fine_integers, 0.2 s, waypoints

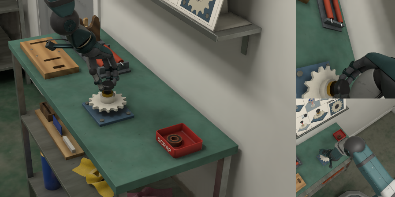R 604 64 94, 12 -33 -94, 82 56 -9, 29, tips 16 26 124, 24 69 125, 7 71 125. Camera 244 -1117 789, 33 79 -52, 93 -37 3
60427,6425,9379,13158,25349,-3425,2949,1596,2558,12398,2433,6939,12497,686,7073,12493

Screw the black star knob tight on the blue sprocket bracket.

60574,6391,9532,14705,25371,-3131,1455,1903,6162,10898,2133,5045,11998,586,5276,11795
